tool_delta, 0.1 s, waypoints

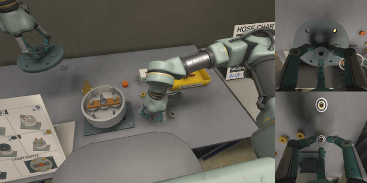R 66 514 274, 0 100 0, -33 0 -94, 33, tips 0 -25 146, 22 13 146, -21 12 146. L -373 309 426, 0 100 0, 76 0 65, 33, tips 0 25 145, 22 -12 146, -20 -12 146. Camera 570, 0 79 61, 100 0 0

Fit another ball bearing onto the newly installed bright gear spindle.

R500500515500500500501t500501500i500500500m501500500 L500500498500500501485t502472485i465523473m529516480
